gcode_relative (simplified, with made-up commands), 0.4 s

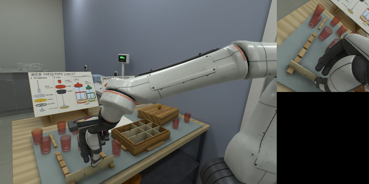R 420 219 925, 0 0 -100, 100 -2 0, 12, tips 21 50 176, 34 83 178, 9 83 178, -14 57 93, -31 56 84. Base. Camera 4 405 1278, 71 -66 -23, -67 -74 6

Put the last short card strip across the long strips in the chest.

G91 G1 X0.2 Y-0.8 Z-21.8 A0.4 B0.3 C0.0 S4.2
M100 (thumb) 0.0 4.2 0.0
M100 (index) 0.0 -3.5 0.1
M100 (middle) 0.0 -5.0 0.0
